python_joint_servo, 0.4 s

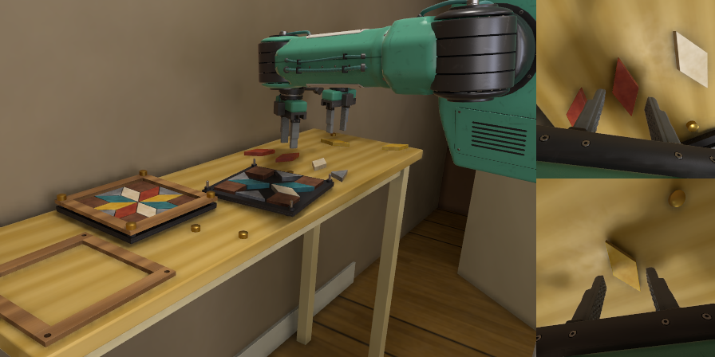R joints 92 49 -108 80 94 -74 39, 670 -382 914, 0 0 -100, -15 -99 0, 52. L joints 82 -9 -94 49 -94 83 -59, 670 -138 914, -1 0 -100, -88 47 1, 52. Torso joints 664. Base. Camera -171 976 1280, 60 -73 -33, -76 -64 4
right.servo_j([1.600, 0.857, -1.879, 1.392, 1.637, -1.293, 0.675])
right.gripper.move(0.052)
left.servo_j([1.436, -0.157, -1.634, 0.860, -1.644, 1.452, -1.032])
left.gripper.move(0.052)
torso.move(0.664)
base.move(0.000, 0.000, 0.000)

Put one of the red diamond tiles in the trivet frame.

right.servo_j([1.599, 0.855, -1.878, 1.395, 1.636, -1.293, 0.680])
left.servo_j([1.437, -0.155, -1.634, 0.863, -1.644, 1.453, -1.032])
